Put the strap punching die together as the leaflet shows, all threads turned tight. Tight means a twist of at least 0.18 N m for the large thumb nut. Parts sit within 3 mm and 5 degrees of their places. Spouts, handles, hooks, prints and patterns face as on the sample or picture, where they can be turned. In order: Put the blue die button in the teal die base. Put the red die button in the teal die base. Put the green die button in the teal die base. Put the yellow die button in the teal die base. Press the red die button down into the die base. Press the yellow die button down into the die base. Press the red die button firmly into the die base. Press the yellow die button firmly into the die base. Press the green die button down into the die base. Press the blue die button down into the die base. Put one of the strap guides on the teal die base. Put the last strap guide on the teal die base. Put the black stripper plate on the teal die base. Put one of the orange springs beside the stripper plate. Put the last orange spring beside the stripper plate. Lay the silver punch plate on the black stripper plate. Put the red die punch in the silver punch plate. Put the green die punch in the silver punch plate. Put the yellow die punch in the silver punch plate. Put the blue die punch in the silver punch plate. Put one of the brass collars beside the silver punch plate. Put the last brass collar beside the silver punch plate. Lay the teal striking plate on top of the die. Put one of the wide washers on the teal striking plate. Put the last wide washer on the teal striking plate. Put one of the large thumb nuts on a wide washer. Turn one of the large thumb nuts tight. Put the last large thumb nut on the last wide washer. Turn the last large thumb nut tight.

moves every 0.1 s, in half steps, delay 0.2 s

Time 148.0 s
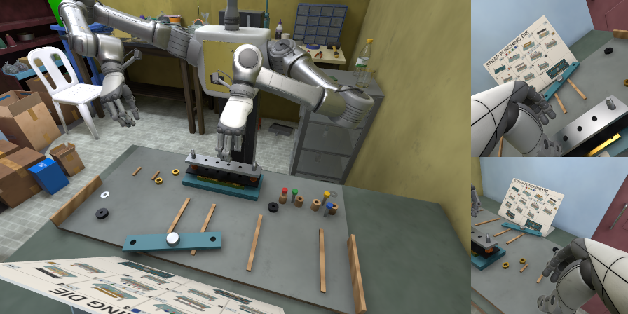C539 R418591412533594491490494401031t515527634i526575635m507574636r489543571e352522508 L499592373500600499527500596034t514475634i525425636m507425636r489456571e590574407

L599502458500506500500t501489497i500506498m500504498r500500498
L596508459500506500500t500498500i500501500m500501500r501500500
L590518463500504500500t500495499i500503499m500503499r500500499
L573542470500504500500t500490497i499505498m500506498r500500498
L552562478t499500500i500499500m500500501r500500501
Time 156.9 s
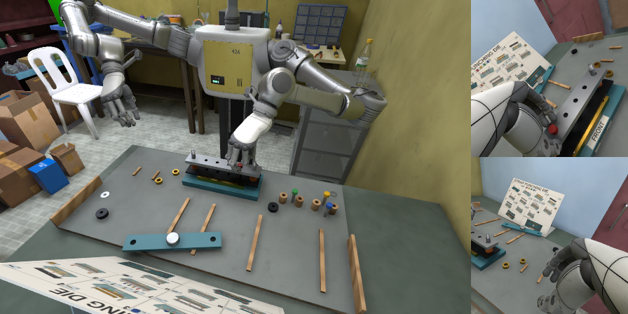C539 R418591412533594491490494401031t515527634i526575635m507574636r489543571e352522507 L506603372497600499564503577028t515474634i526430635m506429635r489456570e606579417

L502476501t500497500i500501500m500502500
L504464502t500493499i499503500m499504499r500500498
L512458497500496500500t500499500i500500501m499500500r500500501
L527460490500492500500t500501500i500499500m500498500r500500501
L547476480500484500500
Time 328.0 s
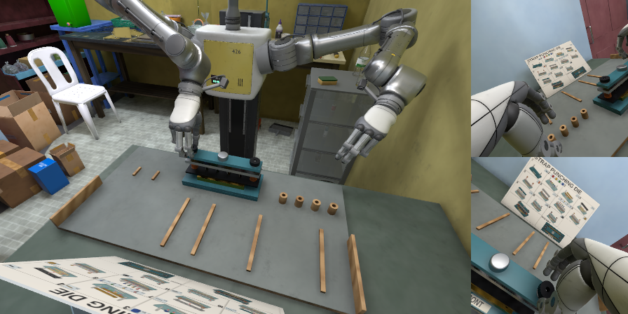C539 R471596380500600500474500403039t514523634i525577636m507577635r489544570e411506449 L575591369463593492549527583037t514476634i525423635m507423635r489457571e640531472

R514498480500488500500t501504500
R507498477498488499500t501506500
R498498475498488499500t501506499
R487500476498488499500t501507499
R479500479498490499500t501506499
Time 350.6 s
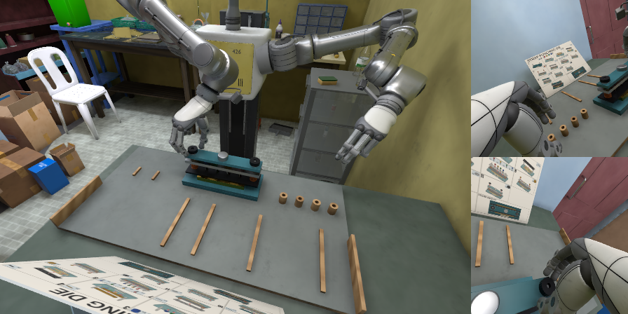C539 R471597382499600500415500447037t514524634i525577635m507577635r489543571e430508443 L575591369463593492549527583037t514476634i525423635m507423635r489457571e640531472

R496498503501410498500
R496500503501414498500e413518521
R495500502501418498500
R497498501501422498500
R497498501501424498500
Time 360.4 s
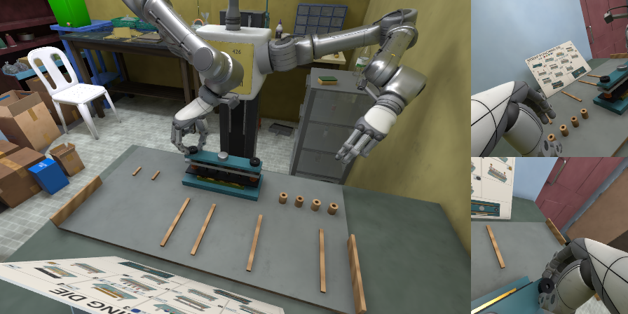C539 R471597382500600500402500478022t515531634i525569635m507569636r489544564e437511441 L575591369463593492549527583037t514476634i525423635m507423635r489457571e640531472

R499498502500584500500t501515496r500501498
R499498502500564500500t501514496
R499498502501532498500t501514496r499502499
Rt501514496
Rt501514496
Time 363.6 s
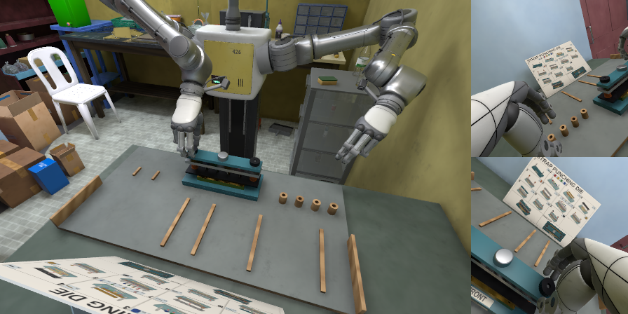C539 R471597382499600500483500402037t514525634i526577635m507578635r489543571e412505449 L575591369463593492549527583037t514476634i525423635m507423635r489457571e640531472

R497500501501426498500
R496500500501430498500
R494500499500446496500
R496500500500474496500
hold
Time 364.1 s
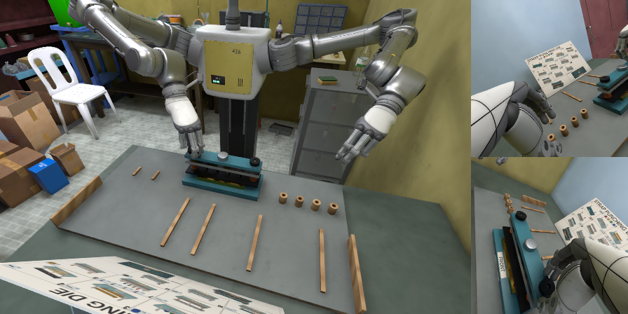C539 R471597382498600500550501413037t514525634i526577635m507578635r489543571e392518452 L575591369463593492549527583037t514476634i525423635m507423635r489457571e640531472

hold
hold
Rt500502500i500498500m500496500
Rt501504501i500496501m500495500
Rm500495500
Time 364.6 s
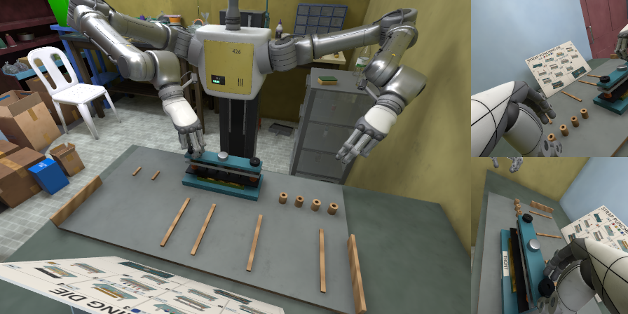C539 R471597382500600500555500417037t514525634i526577635m507578635r489543571e388523452 L575591369463593492549527583037t514476634i525423635m507423635r489457571e640531472

Rt501504500i500495500m500495500
Rt501505500i500493500m500495500
Rt501505500i500493500m500495500
Rt500499500i500494500m500498500
Rt500504499i499498499m500498499
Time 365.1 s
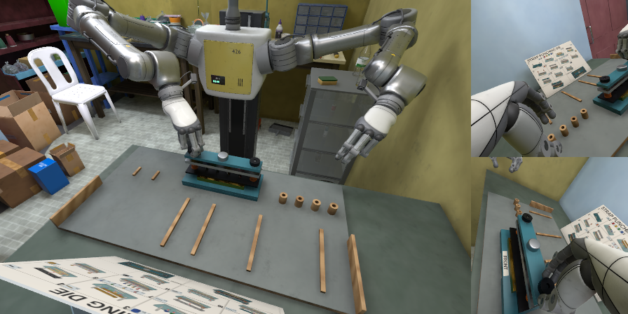C539 R470597382500600500555500416025t515530635i526570636m507570636r489543571e388523452 L575591369463593492549527583037t514476634i525423635m507423635r489457571e640531472

Rt501511497i499496498m500495498r500500498
Rt502516495i499494497m499494497r500500497
Rt501512497i499495498m500495498r500500497
Rt501512497i499494498m500494498r500500497
R499498502500518500500t501512497i499493498r500500497
R498498504500550500500t501512497r500500497
R500498504500574500500t501513497m499493498r500500497e579418497
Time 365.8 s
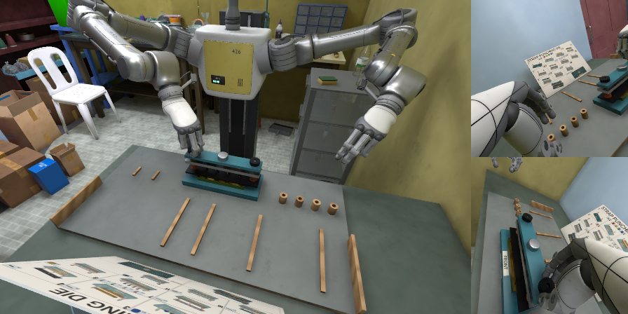C539 R470597382500600500555500416022t515531634i526569635m507569635r489543568e388523452 L575591369463593492549527583037t514476634i525423635m507423635r489457571e640531472

R501498503500586500500t501513496r500501497
R501498503499592502500t501515496i498492498m499492497r500501497
R501498503499598502500t501516496m500492497
R501498503501602503500t501516496r500501498e611478475
R501498503501604503500t501516496
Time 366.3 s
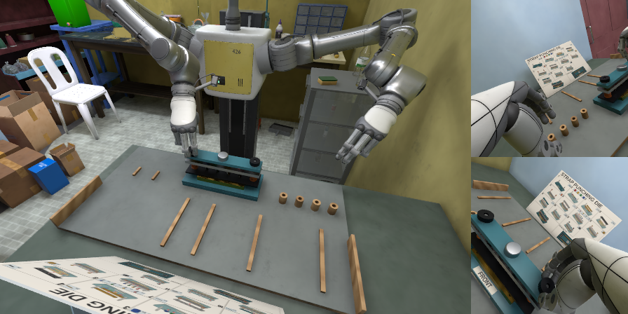C539 R470597382501600500494501400022t515531634i526568635m507569635r489544563e407507451 L575591369463593492549527583037t514476634i525423635m507423635r489457571e640531472

R501498503499604502500t501517495r500501499
R501498503499604502500t501517495r500502499
R499498502502602501500t501517495
R499498502502596501500t501516496
R499498502502590501500t501517495e559550472
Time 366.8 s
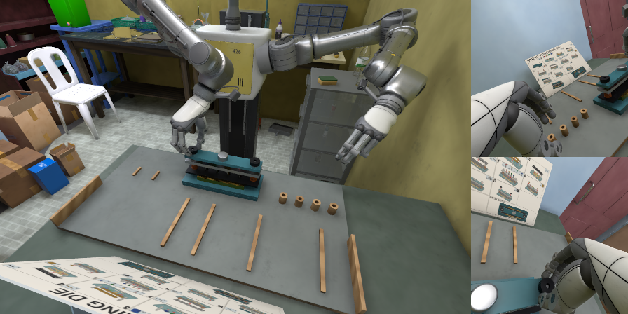C539 R470597382501600499416500446022t515531634i526568635m507569635r489546561e431506444 L575591369463593492549527583037t514476634i525423635m507423635r489457571e640531472

R500498504500586500500t501517495i499494498m499490496
R500498504500564500500t501516495
R499498506502530501500t501516496m499489496
Rt501515496m499488495
R500498509500500500500t501515496i499496499
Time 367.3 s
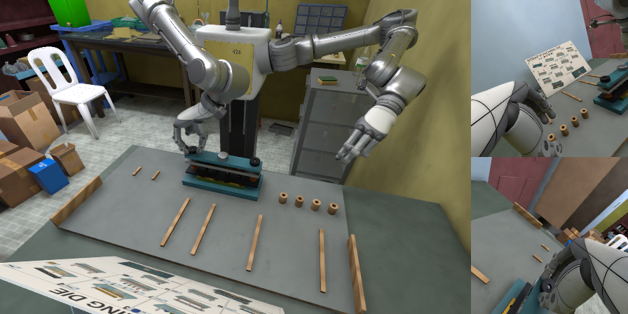C539 R470597381500600499402500521021t516532634i526566635m507571636r489547560e444517438 L575591369463593492549527583037t514476634i525423635m507423635r489457571e640531472

Rt501515496
R501498507t501515496
Rt500508498i499498499m499494498
R500498504t500499500i500500499m500499500
Ri500501500m500501500
Rt500499500
R500500504500484500500i500501500m500501500
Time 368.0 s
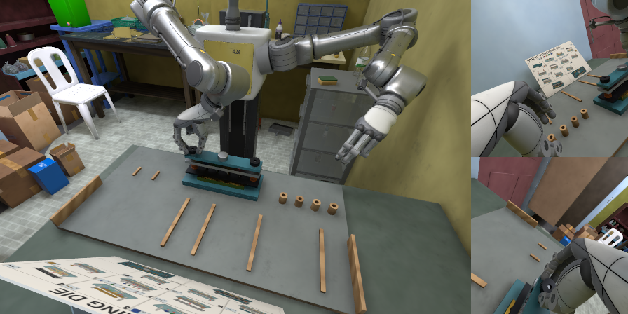C539 R470597381500600500403500525022t515531634i526566635m507571636r489547560e444518438 L575591369463593492549527583037t514476634i525423635m507423635r489457571e640531472

R501500503500458500500t500499500
R500498504501436498500t499495500i500505500m500505500
R500498504501426498500t499493500i499509500m500507499r500498505
R498498504500422500500t499495500i499509500
R498496504500418500500i499505500m499501499r500499506
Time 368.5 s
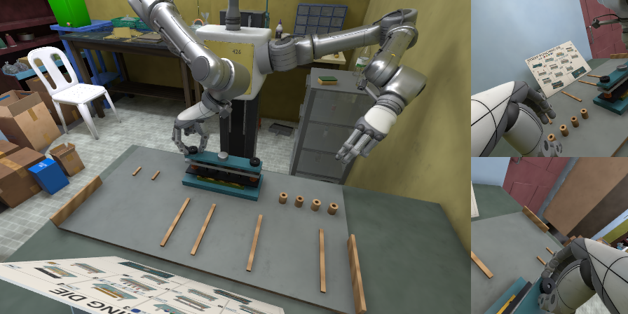C539 R471597381500600500400500498027t515529634i527570635m507574636r489547560e441514440 L575591369463593492549527583037t514476634i525423635m507423635r489457571e640531472

R497496505498414499500r500499506e447466524
R499496506498414499500r500499505
R497496505500414500500r500498504
R496498503500414500500r500499502
R496498503501418498500
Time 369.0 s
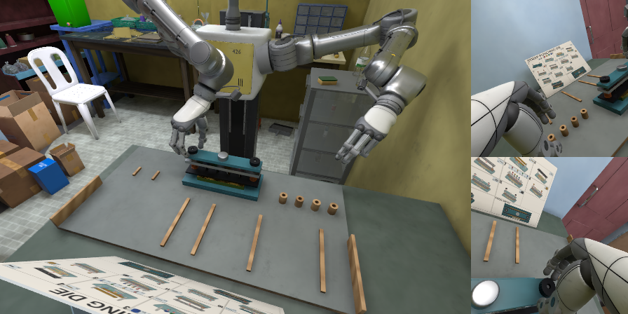C539 R471597382499600500430500429038t514524634i526578635m507578635r489544569e428504446 L575591369463593492549527583037t514476634i525423635m507423635r489457571e640531472

R496498505501422498500e419516517
R496498503499426497500
R496498503499428497500
R495498502501446498500
R496498500501474498500
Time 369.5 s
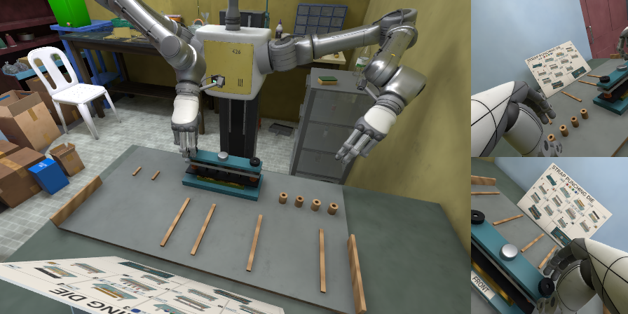C539 R471597382499600500497500400038t514524634i526578635m506578635r489543571e407506451 L575591369463593492549527583037t514476634i525423635m507423635r489457571e640531472

hold
hold
hold
Rt501504500i500498500m500497500
Rt501505500i500496500m500496500
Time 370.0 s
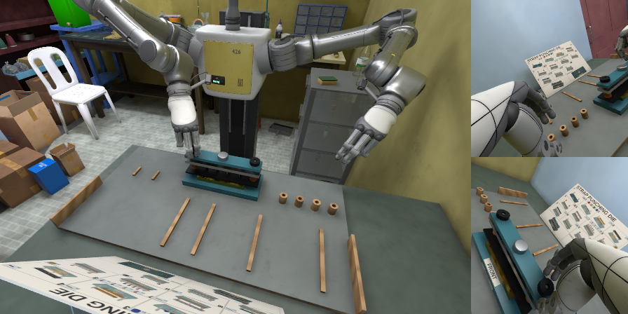C539 R471597382499600500522500403038t514524634i526578635m506578635r489543571e399511452 L575591369463593492549527583037t514476634i525423635m507423635r489457571e640531472

Rt501505500m500496500
Rt501504500i500497500m500496500
Rt501504500i500497500m500496500
Ri500497500m500496500
Rt500499500i500497500m500496500
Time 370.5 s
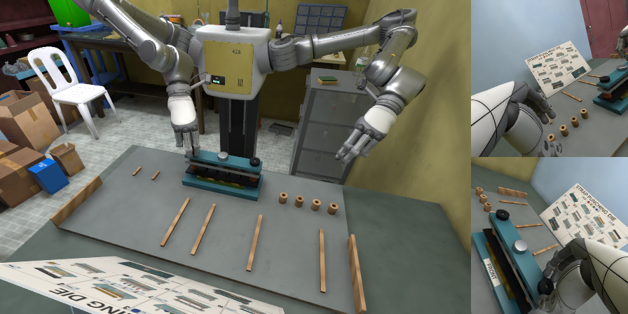C539 R470597382500600500522500402029t515529634i526574635m506573635r489543571e399511452 L575591369463593492549527583037t514476634i525423635m507423635r489457571e640531472

Ri500497500m500495500
Ri500497501m500501500
Ri500496501m500501500
Ri500495500
Rt501510498i499496498m500494498
Rt502523493i498490496m500488496r500500497
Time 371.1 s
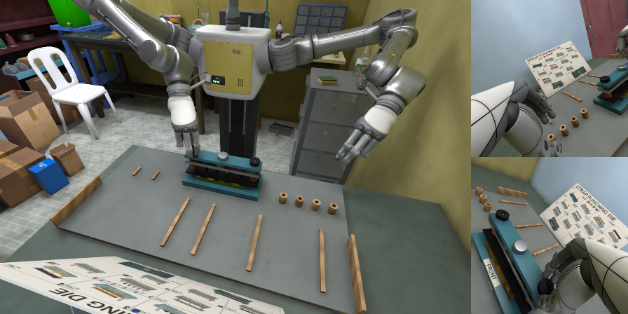C539 R470597382500600500522500402026t515528634i526569636m506570635r489543571e399511452 L575591369463593492549527583037t514476634i525423635m507423635r489457571e640531472

Rt503528491i498487495m500486495
Rt503530489i498485495m499485494r500500497
Rt503530489r500500497
Rt503529489r500500497
Rt503529489r500500497
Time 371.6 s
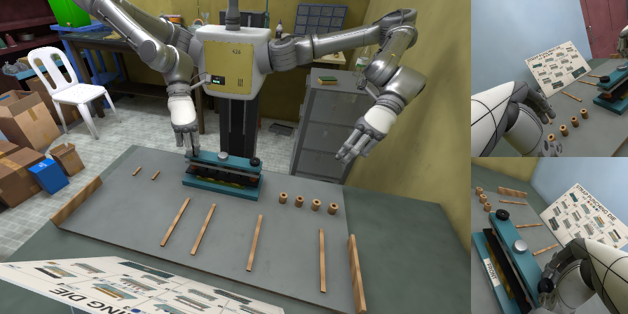C539 R470597382500600500522500402020t515532634i526568635m506568635r489543568e399511452 L575591369463593492549527583037t514476634i525423635m507423635r489457571e640531472

R498498504500512500500t503529489r500501497
R498498504500534500500t502529489r500501497
R499498502500548500500t502529489r500501497
R501498503500552500500t503533486i496483493m500484492e561472488
R498498504499542502500t504537484i496482493m500481491r500501498
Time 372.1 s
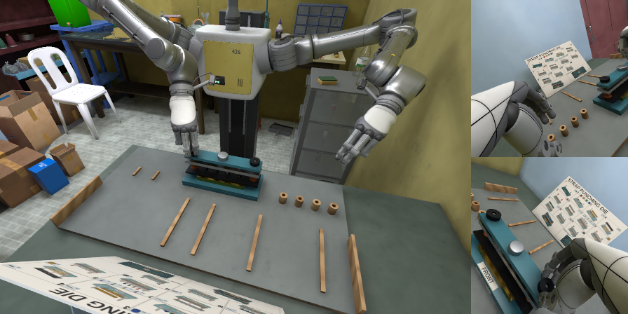C539 R470597382500600500506500400020t516532634i527568635m506568635r489544563e402509452 L575591369463593492549527583037t514476634i525423635m507423635r489457571e640531472

R498498504499522502500t504541481i496480492m500479490
Rt504541481r500502499
Rt504540480i495481492m499479489
Rt504540480
R499498502500514500500t504540481
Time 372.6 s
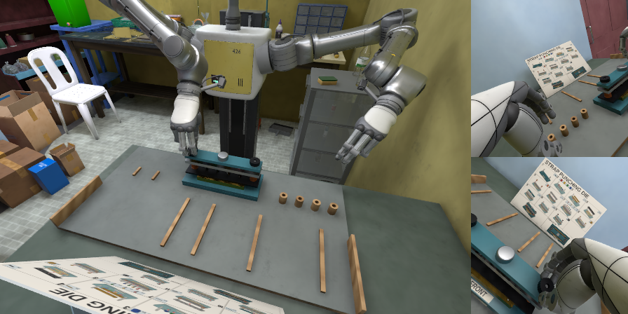C539 R470597382500600500483500401019t516532634i528566635m508568635r489546560e411504450 L575591369463593492549527583037t514476634i525423635m507423635r489457571e640531472

R499498502500534500500t504540481
R499498502500550500500t504540481
R499498502500554500500t504541481
R499498502500544500500t504541480
R498498504t504541480
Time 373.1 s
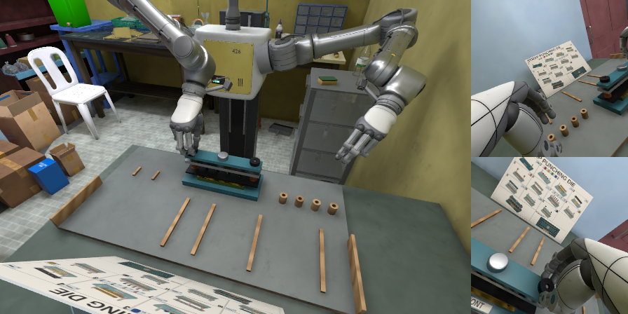C539 R471597382500600500464500407020t515532634i526567635m507568635r489547560e416503449 L575591369463593492549527583037t514476634i525423635m507423635r489457571e640530472

R495498506499508502500t504540481i497483493m498477489
Rt504540481m498476488
Rt504539481
R496498505t501521493i498492497m501488495
R499498502t500499500i499500500m502500500
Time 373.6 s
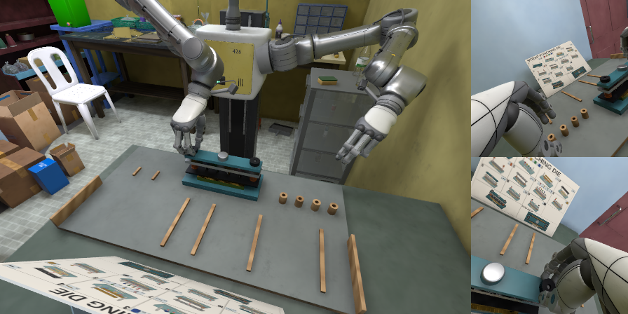C539 R471597382500600500446500416019t516533633i527565634m504569635r489547560e422503448 L575591369463593492549527583037t514476634i525423635m507423635r489457571e640530472

Ri499500500m502501500
R499498502t500499500i499500500m501501500
R499498502501484498500i499500500m501501500
R498498504501458498500t500500499i499501500m501501500
R495500506500438500500t499496500i500505500m501504500
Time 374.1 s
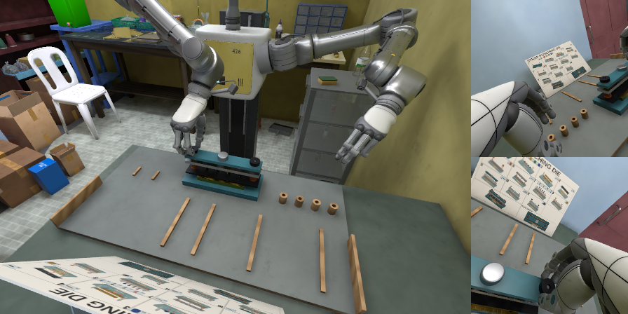C539 R471597382499600500447500415024t515530634i527567635m506572636r489547560e423503447 L575591369463593492550527583037t514476634i525423635m507423635r489457571e640530472

R493498506498428499500t499492500i500510500m501508500r500498505e429514515
R494498504498424499500i499511500m500506500r500497507e424524516
R496498503498428499500t499497500i499506500m500502499r500497507
R496500503501446498500i500501500r500499506
R497498501501474498500m500499500r500500504
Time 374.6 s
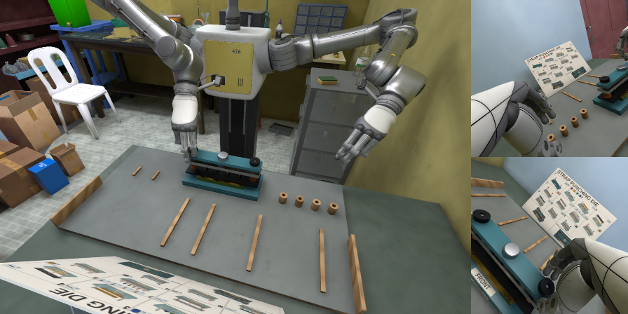C539 R470597382499600500504500400040t514523634i526578635m507579636r489544566e407506451 L575591369463593492549527583037t514476634i525423635m507423635r489457571e640531472

R497498501499492497500r500500503
Rt500501500
hold
Rt500502501i500498501m500496500
R500498504t501503501i500496501m500495500
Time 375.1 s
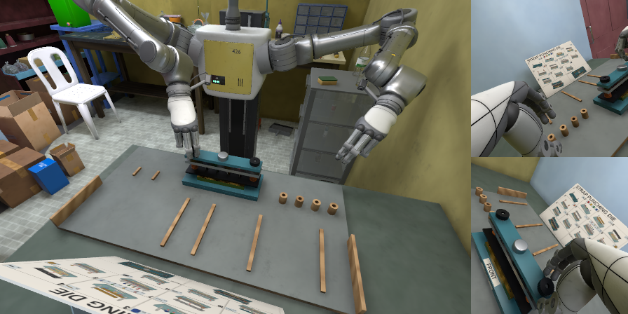C539 R470597382500600500522500402038t514524634i526578635m507578635r489543571e399511452 L575591369463593492549527583037t514476634i525423635m507423635r489457571e640531472

Rt501504500i500495500m500495500
Rt501505500i500493500m500495500
Rt501505500i500493500m500495500
Ri500494500m500495500
Rt501504500i499498499m500499499
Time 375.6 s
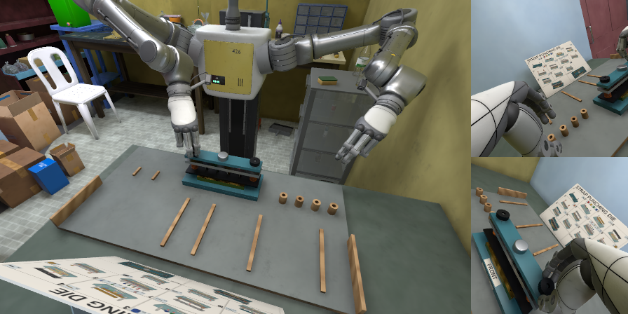C539 R470597382500600500522500402027t515529634i526571636m507571636r489543571e399511452 L575591369463593492549527583037t514476634i525423635m507423635r489457571e640531472

Rt501515496i498491497m500492497r500500499
Rt503531488i497483494m499485493r500500497
Rt505542480i496476491m499478490
Rt505541480r500500497
Rt505541480i496476491m499478490r500500497
Rt505541480r500500497
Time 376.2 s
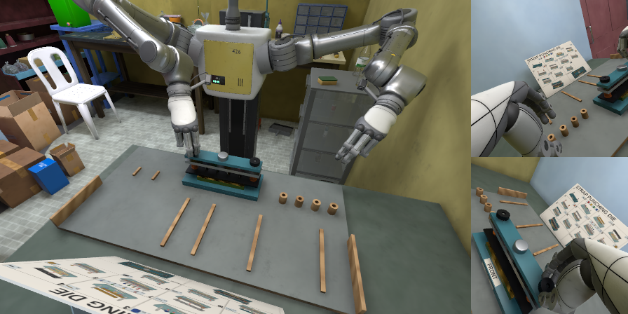C539 R470597382500600500522500402020t516532634i525568636m507569635r489543568e399511452 L575591369463593492549527583037t514476634i525423635m507423635r489457571e640531472

Rt505541480r500500497
R499498502500512500500t505541479i497476490r500501497
R499498502500534500500t505541479r500501497
R501498503500550500500t505542479r500501497
R501498503500554500500t505542480i495478491
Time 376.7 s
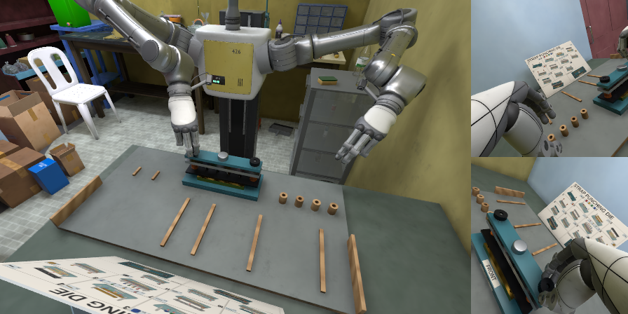C539 R470597382500600500516500401020t516532634i526567636m508568635r489544564e399510452 L575591369463593492549527583037t514476634i525423635m507423635r489457571e640531472

R498498504501542503500t505542480m497477489r500501498e553482490
R494498504501522503500t505542480i496481492m497476488
Rt505541480r499502499
Rt505541480m503478489
Rt504541480
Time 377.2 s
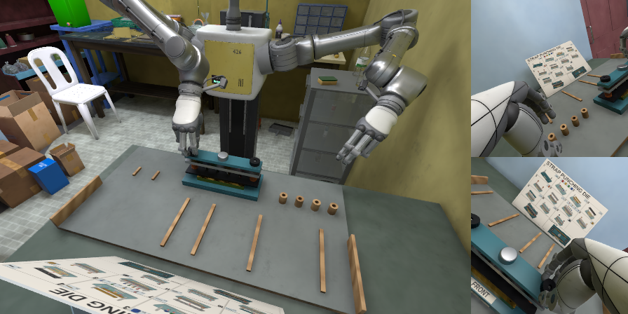C539 R472597382500600500484500401017t516533634i526565635m501568635r489545561e411505450 L576591369463593492549527583037t514476634i525423635m507423635r489457571e640531472

R496498503t501522493i497490497m504488495
R501498503t500499500i499500500m499499500r501499500
Rm498499500
R500498504i499500500m499500500
R500498504500496500500t500500499i500500499m499500499
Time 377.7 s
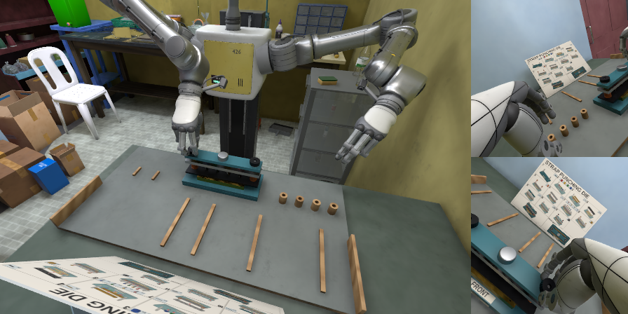C539 R471597382500600500483500401020t515532634i527566636m501569636r489546560e411504450 L575591369463593492550527583037t514476634i525423635m507423635r489457571e640531472

R498498504500486500500t500499499i500501499m499500499r500500501
R496500503500476500500t499496500i500506499m499504499r500499502
R494498504500472500500t499492501i500511500m503510500r500499506
R495498502498472499500t499494501i498511500m505510500r500498507
R496498503499472497500i498505500m504505500r500499506
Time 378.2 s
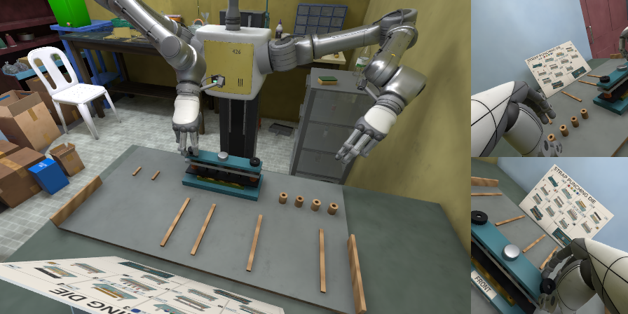C539 R471597382499600500495500400026t515529633i527570635m499572635r489545562e409505451 L575591369463593492549527583037t514476634i525423635m507423635r489457571e640531472

R496498503501472498500i499500500m504499500r500499505
R495498502500474500500
R497498501500482500500
Rr500500501
R499498502500498500500m501500500
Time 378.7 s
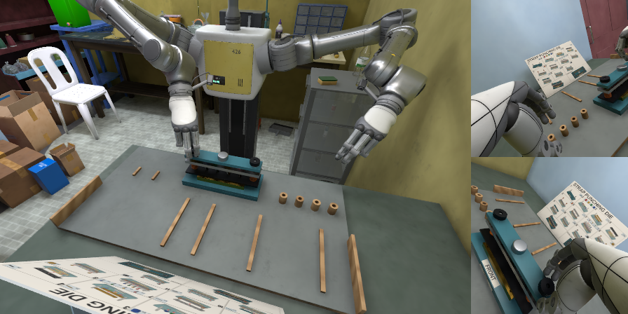C539 R470597382499600500520500402038t514524634i526577635m506577635r490543570e400510452 L575591369463593492549527583037t514476634i525423635m507423635r489457571e640531472

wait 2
Rt501503500i500498500m500497500
R496500503t501505500i500497500m500495500
Ri500496500
R498498504t501504500i500496500m500495500
Rt501504500i500497500m500495500
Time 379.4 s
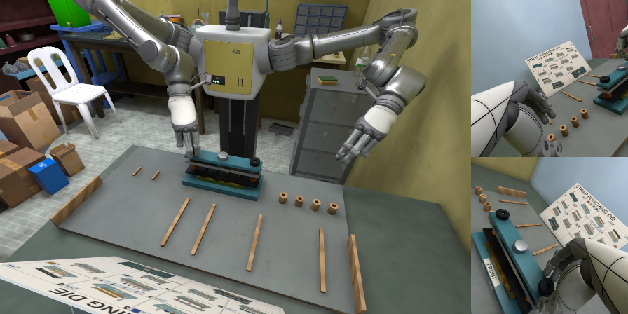C539 R470597382499600500522500402033t515526634i526575635m507575635r490543571e399511452 L575591369463593492549527583037t514476634i525423635m507423635r489457571e640531472

Ri500497500m500495500
Rt500501500i500496500m500499500
Rt500499500
Rt500501499i499501500m500498499
Rt502518495i498494498m499490496r500500499
Rt504533488i498486495m499484493r500500497
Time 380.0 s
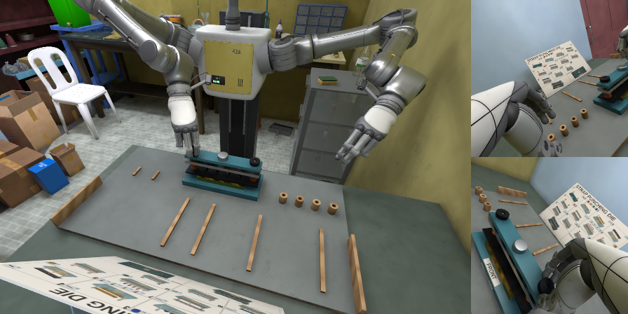C539 R470597382499600500522500402025t515530634i526571635m507570635r490543571e399511452 L575591369463593492549527583037t514476634i525423635m507423635r489457571e640531472

Rt504537485i498482494m499481492
Rt504537484i497482494m499481491r500500497
Rt505540481i496480493m499479490r500500497
Rt505540481r500500497
Rt504540481r500500497
R499498502500512500500t504540480r500501497
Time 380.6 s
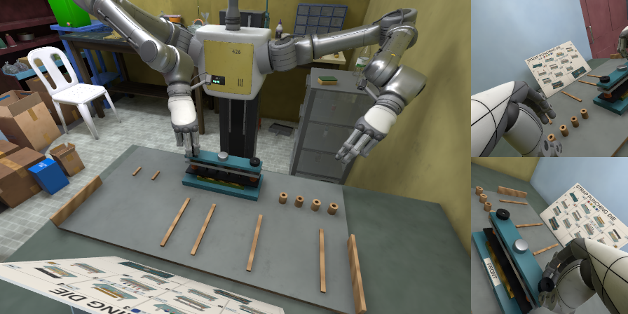C539 R470597382499600500522500402020t516533634i525569635m505568635r490543566e399511452 L575591369463593492549527583037t514476634i525423635m507423635r489457571e640531472

R499498502500534500500t504540480r500501497
R499498502500548500500t504540480r500501497e555470490
R499498502498554499500t504540480i497480492
R504498502498544499500t504540481i497479492m501484492r499501498
Rt504540480r499502499
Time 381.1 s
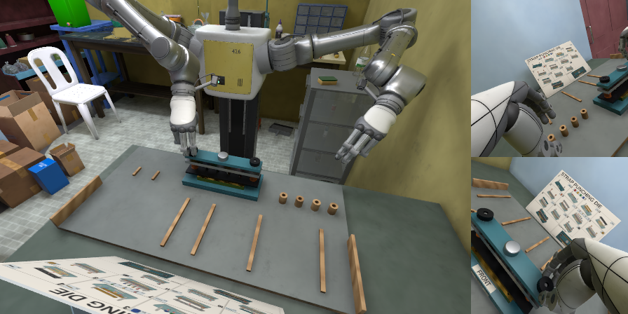C539 R470597382500600500498500400019t516533634i525570635m505565634r490545562e404507451 L575590369463593492550527583037t514476634i525423635m507423635r489457571e640531472

Rt504541480
Rt504541480
R505498503500502500500t503541480
R505498503t501522493i498489497m499492497
R503498504t500499500i500499500m500499500
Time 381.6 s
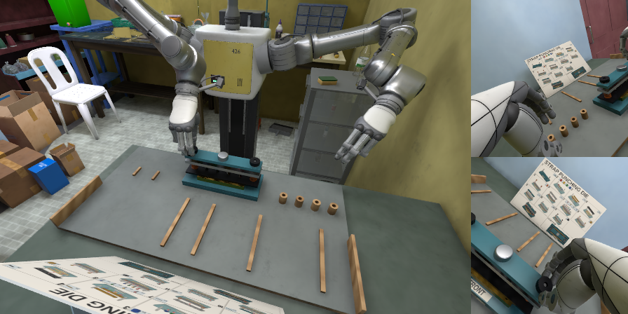C539 R469597382500600500484500401019t516532634i526570635m508566634r489547560e410505451 L575590369463593492550527583037t514476634i525423635m507423635r489457571e640531472

R500498504i500501500m500501500
hold
R500500504500496500500t500500499i499501499m500500499
R501498503500488500500i500501500m500500499
R501498503500480500500t499496500i500505500m500505500
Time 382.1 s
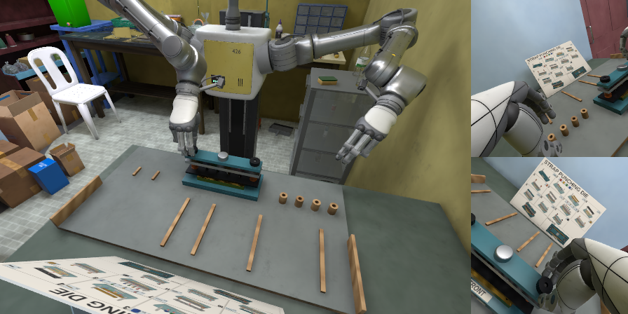C539 R470597382500600500484500401024t515530634i526571635m508568635r489547560e410504451 L575591369463593492549527583037t514476634i525423635m507423635r489457571e640531472

R501498503500476500500t499492500i500508500m500509500r500498505
R501498503500476500500t499494500i499506500m499510500r501497507
R501498503501478498500t500497500i499502500m499506500r501497507
R501498503501482498500i500499500m500501501r500499506
Rt500501501i500498500m500499501r500500504
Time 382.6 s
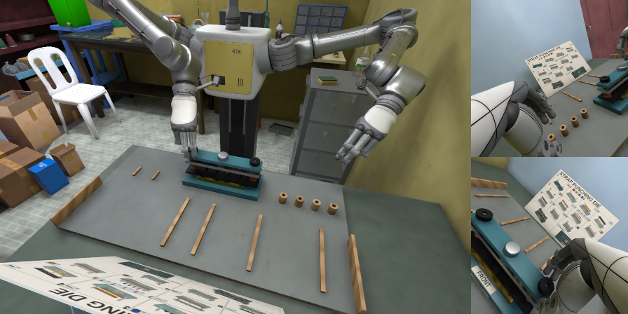C539 R470597382499600500501500400038t514523634i526579635m507576634r489545564e405506451 L575591369463593492549527583037t514476634i525423635m507423635r489457571e640531472

hold
R499498502
Rr500500501
Rt501504500i500497500m500497500
R497500501t501506500i500496500m500495500
Rt501506500i500496500m500495500
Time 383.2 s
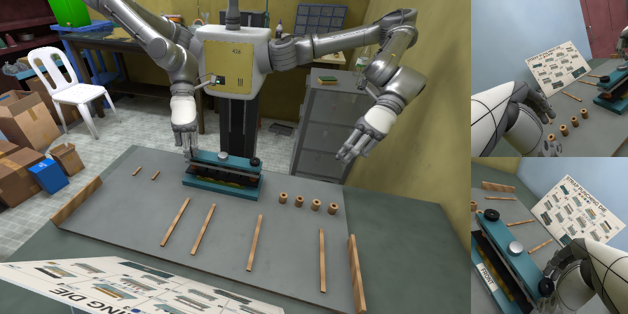C539 R470597382500600501509501400037t514524634i526577635m507577635r489544571e403508451 L575591369463593492549527583037t514476634i525423635m507423635r489457571e640531472

R499500502t501505500i500496500m500495500
Rt500500499i500496500m500495500
Ri500496500m500495500
Ri500496500m500498500
Rt501507499m500497499
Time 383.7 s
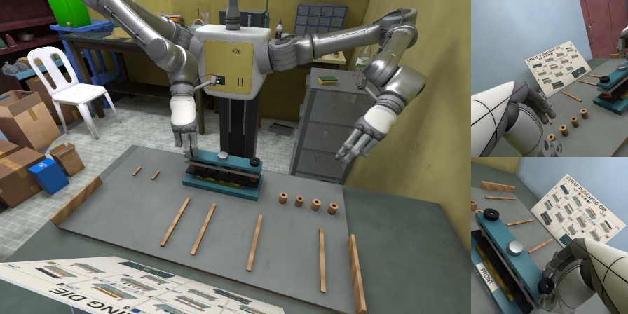C539 R470597382500600501508501400026t515529634i526571635m507570636r489544571e403508451 L575591369463593492549527583037t514476634i525423635m507423635r489457571e640531472

R498498504500508500500t502525493i499490497m499490495r500500497
R498498504498520499500t505539484i497483493m499482491
R500498504498530499500t505542481i497480492m499480490r500500497
R501498503500534500500t505542480i496479491m499481491r500500497e544484492
R502496501499526502500t505541481r500500497
R500496500499514502500t505541481i496479492r500500497
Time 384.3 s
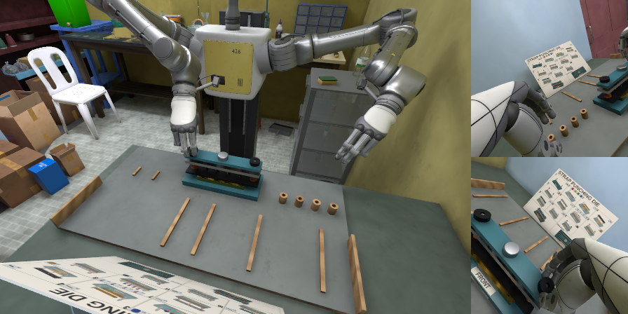C539 R470598382500600500496500400020t516532633i526569635m506567634r489544568e406507451 L575590369463593492549527583037t514476634i525423635m507423635r489457571e640531472

R497496501t505541481r500501497
Rt505541480i497480492r500501497
Rt505541480r500501497
R497498501500510500500t504541480r500501497
R497498501500526500500t504541480
